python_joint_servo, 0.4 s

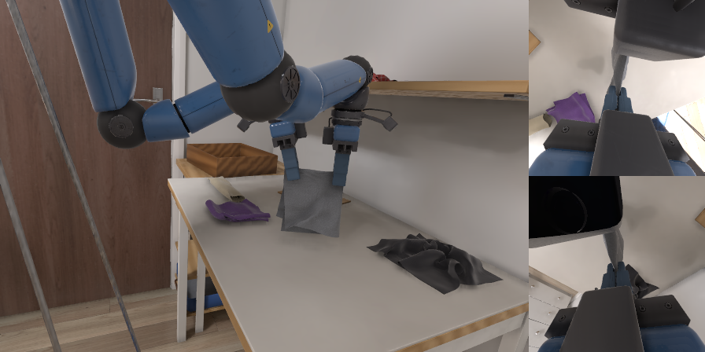R joints -30 37 67 -1 -102 -115, 579 65 169, 3 0 -100, 58 82 2, 6. L joints -9 5 114 7 -103 -24, 494 123 169, 25 -16 -96, -57 -82 -1, 6. Torso joints 704. Base. Camera 134 -460 336, 43 87 -25, 90 -42 8
right.servo_j([-0.517, 0.650, 1.165, -0.012, -1.786, -2.011])
right.gripper.move(0.006)
left.servo_j([-0.154, 0.088, 1.993, 0.127, -1.806, -0.412])
left.gripper.move(0.006)
torso.move(0.704)
base.move(0.000, 0.000, 0.000)

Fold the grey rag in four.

right.servo_j([-0.516, 0.655, 1.167, -0.015, -1.785, -1.816])
right.gripper.move(0.002)
left.servo_j([-0.072, 0.133, 1.943, 0.203, -1.826, -0.664])
left.gripper.move(0.005)
